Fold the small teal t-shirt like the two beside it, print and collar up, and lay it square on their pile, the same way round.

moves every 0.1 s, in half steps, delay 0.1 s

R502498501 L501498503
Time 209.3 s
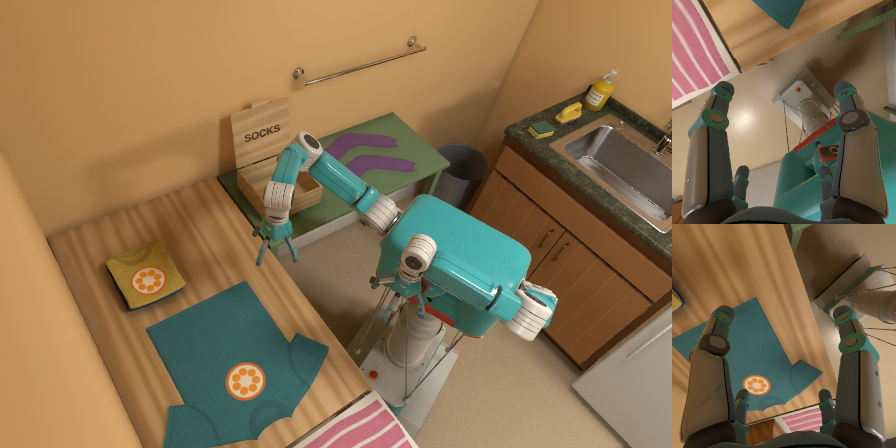C549 R502788466501600500584499446126t500427623i572500623m500572623r428500623e516755534 L586780425500600500417500556126t500573623i573500623m500427623r427500623e652742396

R501494503 L501494503
R501488503e497498501 L501488503e499496497
R501480503e496494501 L501480503e497490497
R501474503e496486501 L502474501e498484499
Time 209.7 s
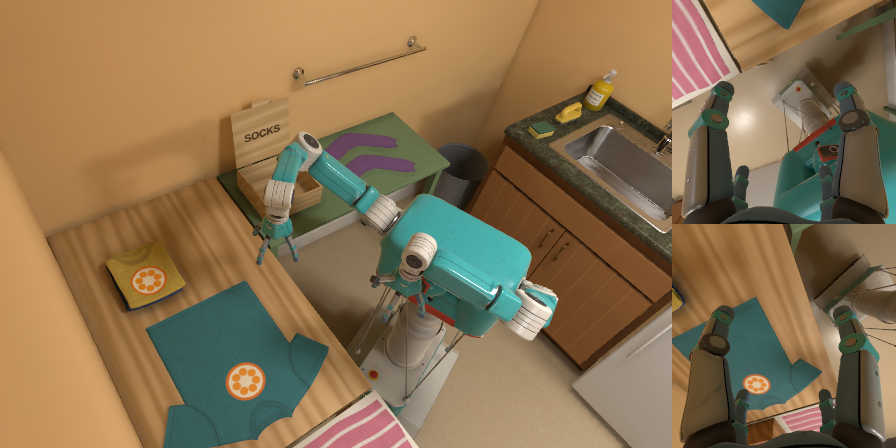C549 R502786467501600500584499446126t500427623i572500623m500572623r428500623e516754534 L586778425500600500417500556126t500573623i573500623m500427623r427500623e651741396

R501466503e497476501 L501468503e500476500
R501460503e499466502 L501460503e499468502
R502454501e500462500 L501452503e499464504
R502448501e499462497 L502448501e500464506
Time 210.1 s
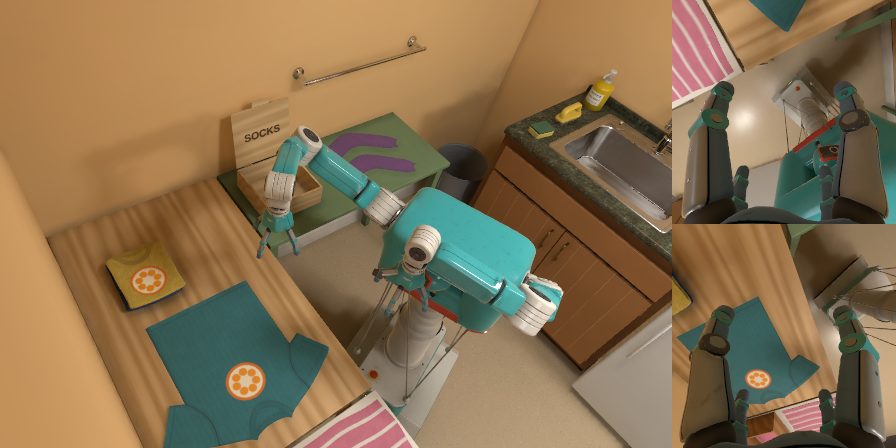C549 R502778467501600500584499445126t500427623i572500623m500572623r428500623e515747534 L586770425500600500417500556126t500573623i573500623m500427623r427500623e651734397

R500448500e501462498 L502448501e500464506
R502454501e500464500 L502454501e501464504
R501458503e499464502 L499460502497500501500e501464503
R501456503e501460503 L499456502e499462504
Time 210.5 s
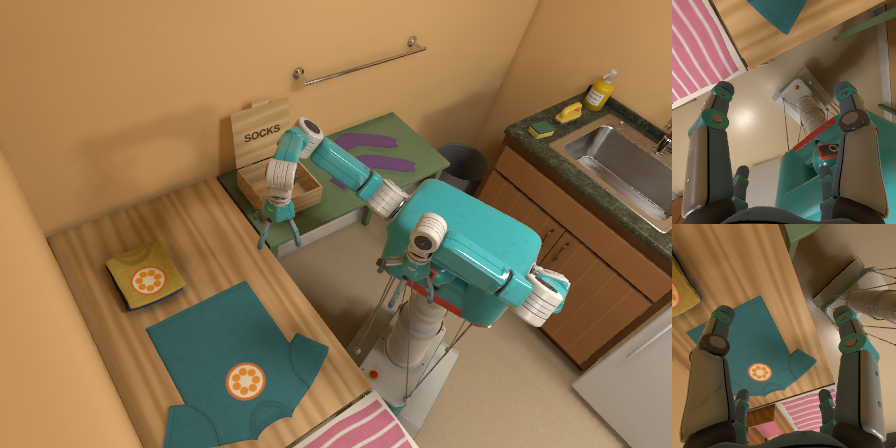C549 R502767467501600500584499445126t500427623i572500623m500572623r428500623e515739533 L586759425499600500417500556126t500573623i573500623m500427623r427500623e651726398

R500454500e502460501 L501454503500500500500e501462504
R500458500e500464500 L502458501e501464503
R502458501e499464502 L500460500e501464503
R502458501e499462502 L500458500e499462502
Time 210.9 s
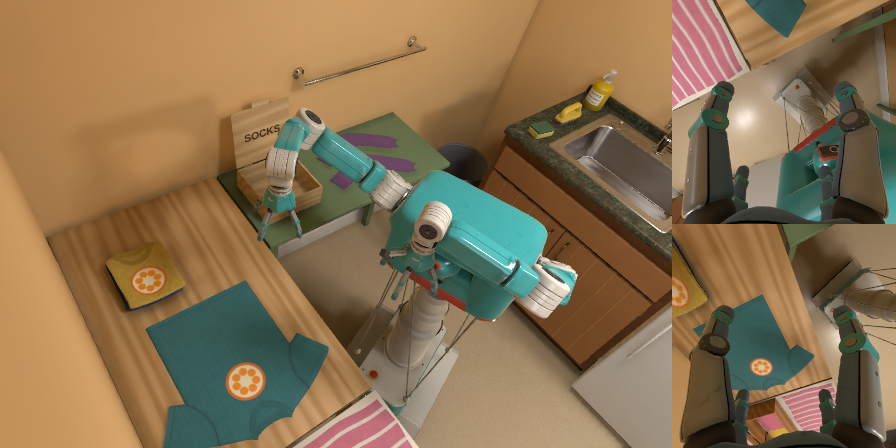C549 R502758467501600500584499445126t500427623i572500623m500572623r428500623e515730533 L586750425499600500417500556126t500573623i573500623m500427623r427500623e651717399

R502456501e499460502 L502456501e501462503
R500458500e499462502 L501458503e501462503
R499458502e499462502 L501456503e499462502
R499456502e499462502 L499454502e499462502
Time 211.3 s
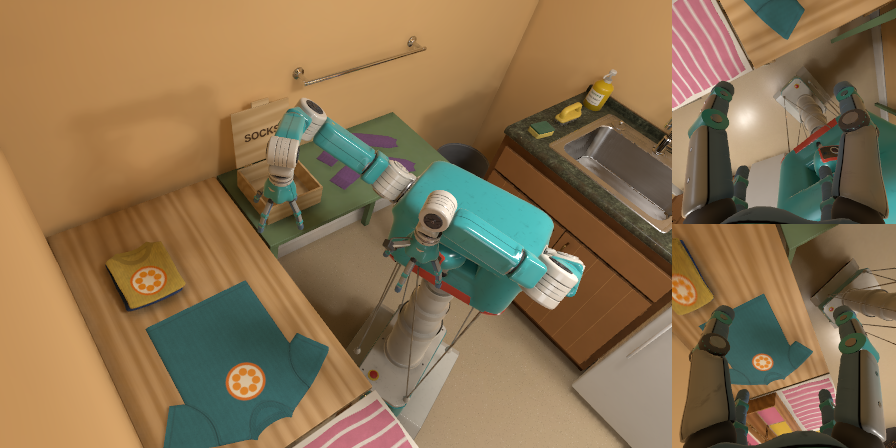C549 R502749467500600500584499445126t500427623i572500623m500572623r428500623e515721533 L586741425499600500417500556126t500573623i573500623m500427623r427500623e651709399

R502456501e500460500 L502456501e499460502
R502456501e500462500 L502456501e501460503
R502456501e500464500 L502458501e499462502
R501460503e499464502 L499460502e499464502
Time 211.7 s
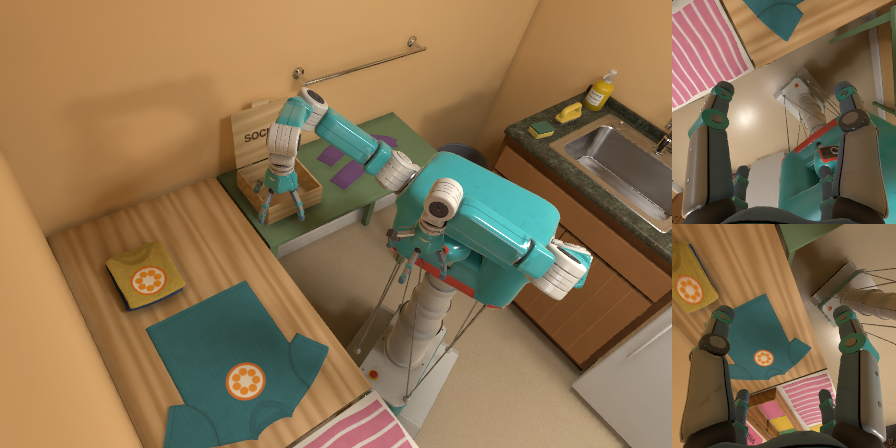C549 R502740466500600500584499445126t500427623i572500623m500572623r428500623e515713532 L586732425499600500417500556126t500573623i573500623m500427623r427500623e651700400

R499458502e498464499 L499458502e499464502
R500458500e498464499 L502458501e500464500
R502458501e498466499 L502460501e500464500
R502462501e497466501 L502462501e500464500
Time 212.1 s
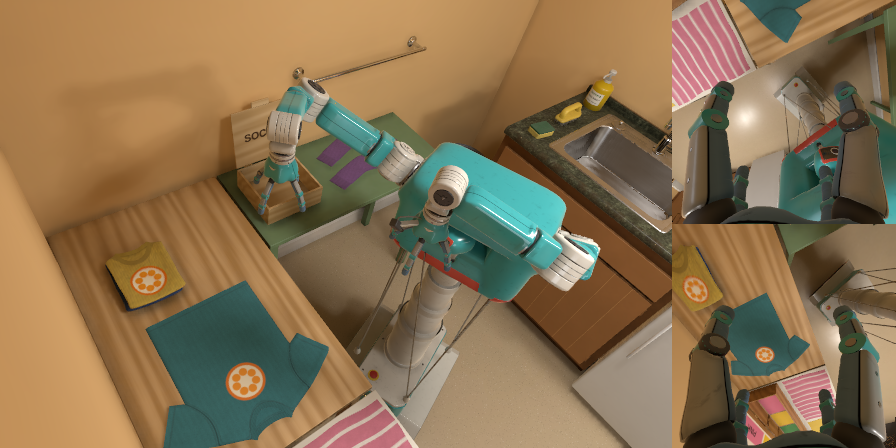C549 R502731466500600500584500446126t500427623i572500623m500572623r428500623e515705532 L586723425499600500417500556126t500573623i573500623m500427623r427500623e651692400

R499458502e498466499 L501458503e499464502
R501460503e498466499 L501460503e498466499
R502460501e497466501 L500460500e498464499
R502456501e498464499 L500456500e498462499
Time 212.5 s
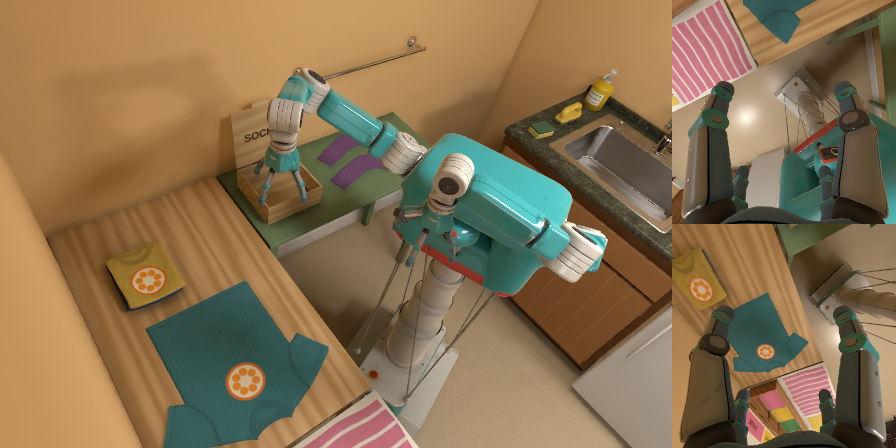C549 R502723466500600500584500446126t500427623i572500623m500572623r428500623e514697532 L586715425500600500417500556126t500573623i573500623m500427623r427500623e651684400

R501456503e498464499 L502454501e500462500
R501460503e498468499 L501460503e500464500
R499462502e496470499 L501462503e498466499
R500462500e496470499 L499462502e499466497
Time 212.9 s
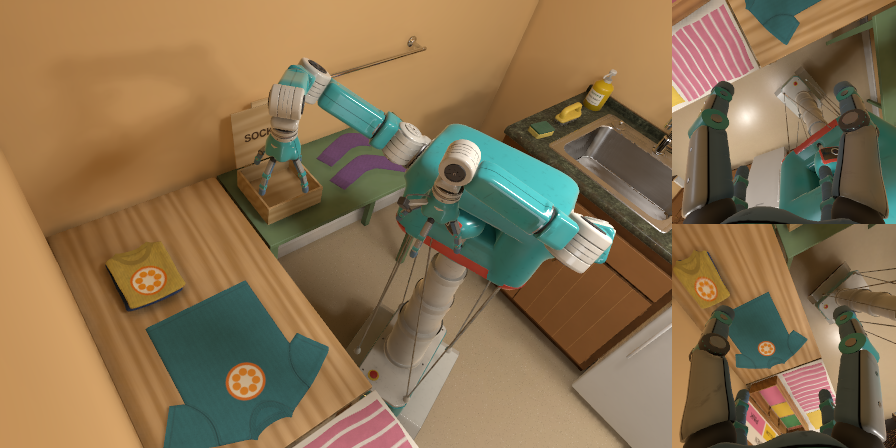C549 R502714467500600500584500446126t500427623i572500623m500572623r428500623e514690532 L586706425499600500417500556126t500573623i573500623m500427623r427500623e651676400

R502466501e496470501 L500466500e499466496
R502474501e495476503 L502474501e500472494
R501480503e496486501 L501482503e499484496
Re496498499 L501488503
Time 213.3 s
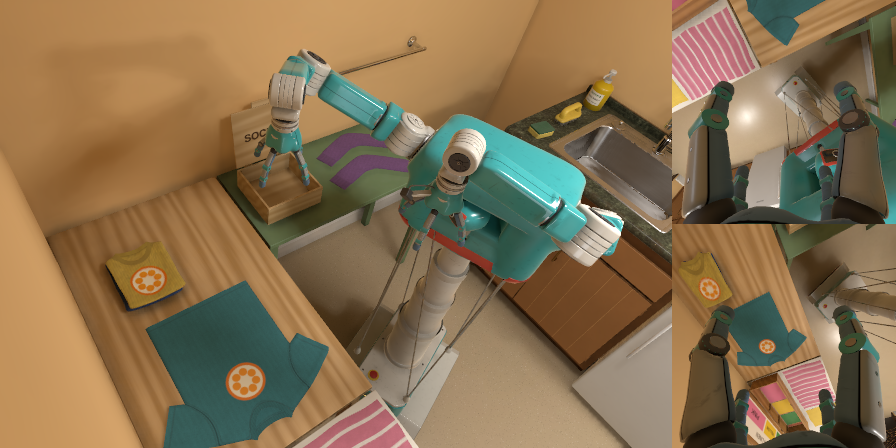C549 R502709466500600500584500446126t500427623i572500623m500572623r428500623e513684532 L586701425499600500417500555126t500573623i573500623m500427623r427500623e651670399

hold
hold
hold
hold
hold
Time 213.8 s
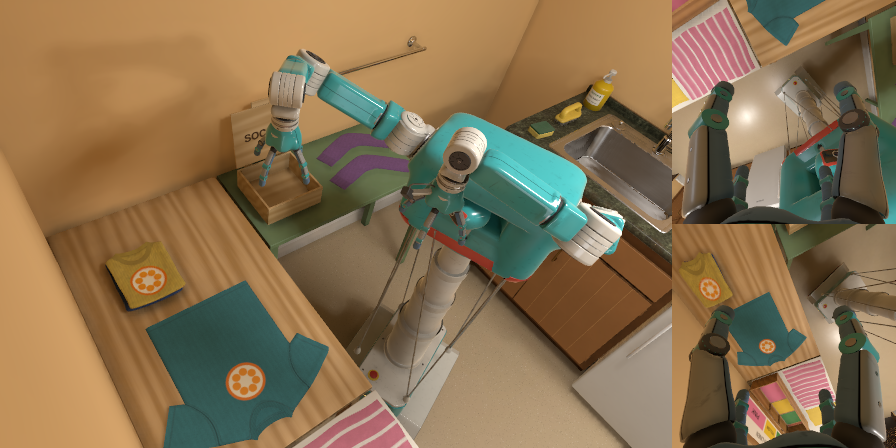C549 R502709466500600500584500446126t500427623i572500623m500572623r428500623e513685531 L586700425499600500417500556126t500573623i573500623m500427623r427500623e651669399

E500508
E501532
E502564
E504592
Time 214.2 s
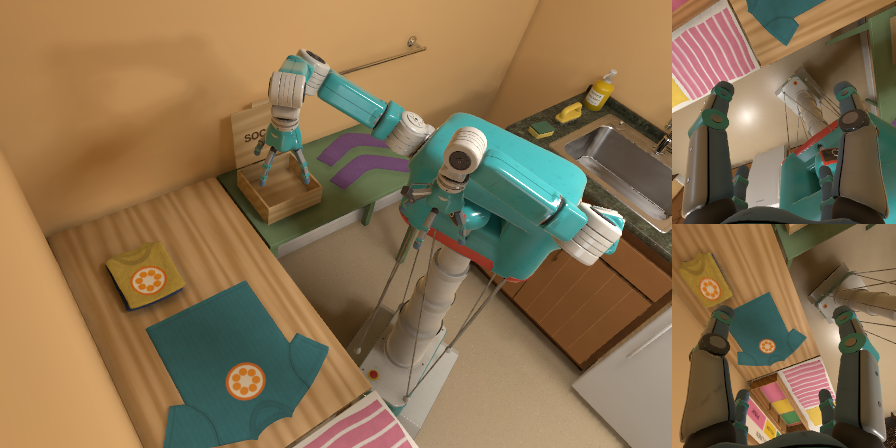C549 R502709466500600500584500446126t500427623i572500623m500572623r428500623e513685531 L586700425499600500417500556126t500573623i573500623m500427623r427500623e651669399

E504604
E504596
E502569
hold
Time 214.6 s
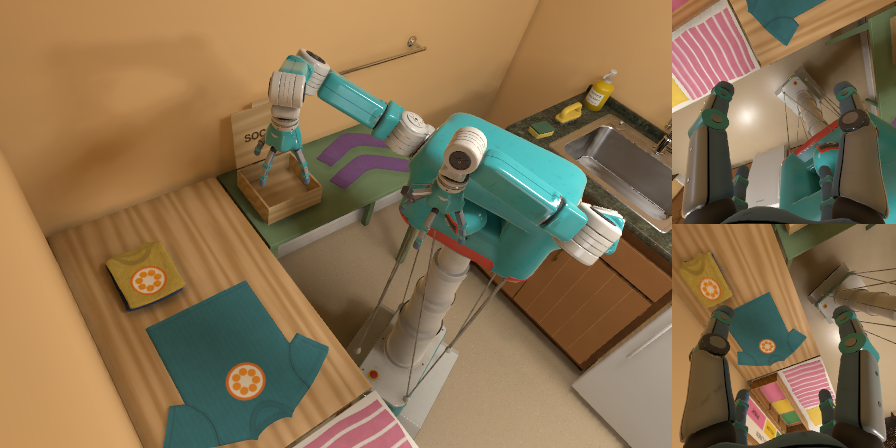C549 R502709466500600500584500446126t500427623i572500623m500572623r428500623e513685531 L586700425499600500417500556126t500573623i573500623m500427623r427500623e651669399

hold
hold
hold
hold
hold
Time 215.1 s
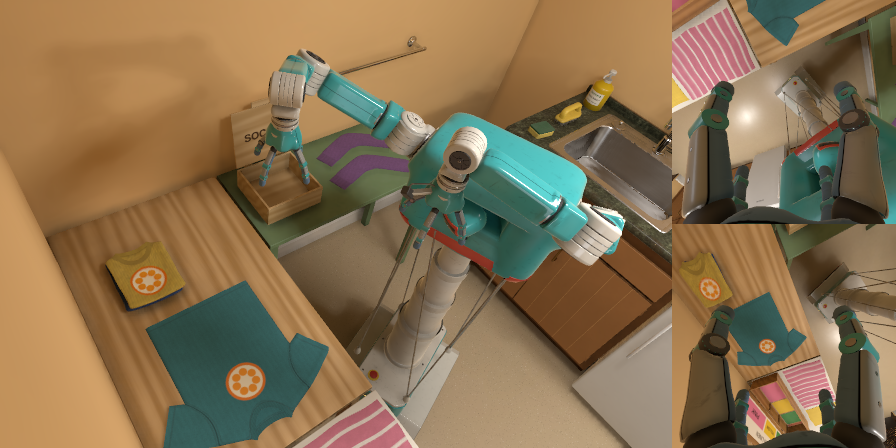C549 R502708466500600500584500446126t500427623i572500623m500572623r428500623e513685531 L586700425499600500417500556126t500573623i573500623m500427623r427500623e651669399

hold
E502511
E504536
E508568
E510592
E511599
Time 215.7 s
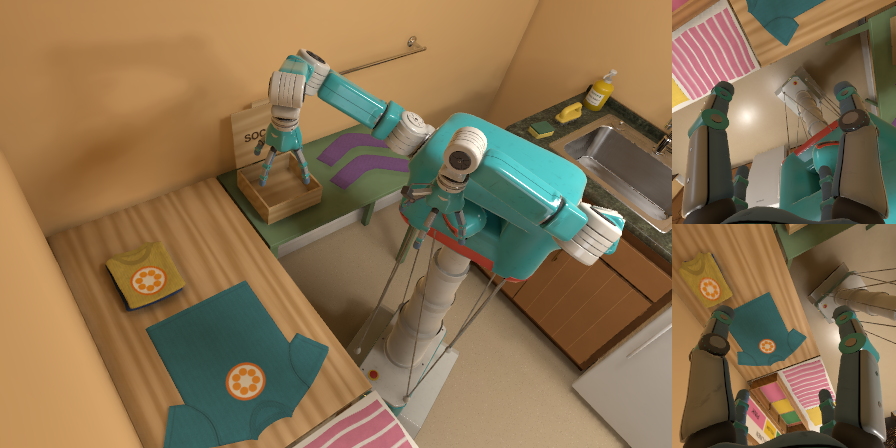C549 R502708466500600500584500446126t500427623i572500623m500572623r428500623e513685531 L586700425499600500417500556126t500573623i573500623m500427623r427500623e651669399

E509583
E506552
hold
hold
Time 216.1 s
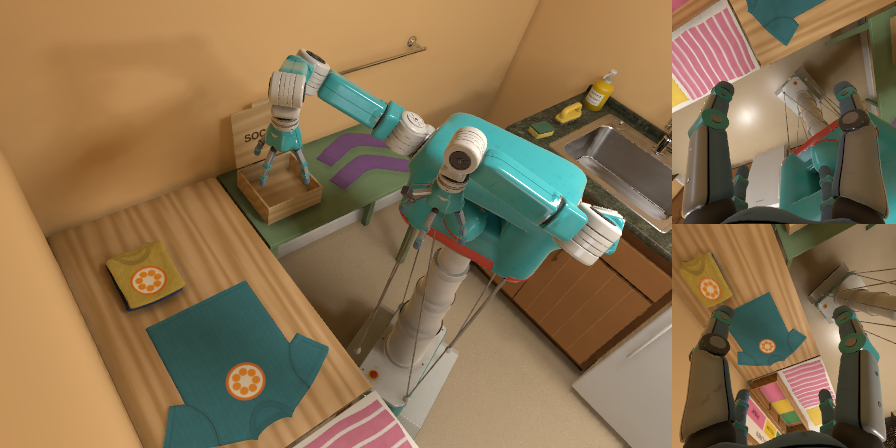C549 R502708466500600500584500446126t500427623i572500623m500572623r428500623e513685531 L586700425499600500417500556126t500573623i573500623m500427623r427500623e651669399

hold
hold
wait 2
R503498497498498499500 L503500497500498500500
R507502494498494499500 L507504492501494498500e511496494
